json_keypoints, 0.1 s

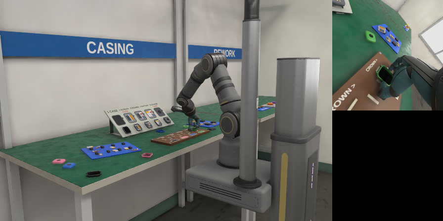R 435 -258 12, 1 0 -100, -1 -100 0, 21, tips 13 15 91, 14 62 91, 5 37 57. Base. Camera -432 1001 364, 64 -76 -15, -77 -64 -2
{"arm": {"points": [434.1, -257.7, 131.9, 435.2, -237.1, 11.9, 434.6, -278.6, 11.9], "thumb": [13.1, 15.4, 90.7], "index": [13.6, 62.3, 91.1], "middle": [5.1, 36.6, 57.5]}, "base": [0.0, 0.0, 0.000]}

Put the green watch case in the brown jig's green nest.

{"arm": {"points": [434.2, -257.8, 131.4, 435.3, -236.2, 11.4, 434.7, -279.6, 11.4], "thumb": [13.1, 13.4, 90.7], "index": [13.6, 63.1, 91.3], "middle": [5.1, 36.6, 57.9]}, "base": [-0.1, 0.1, 0.000]}
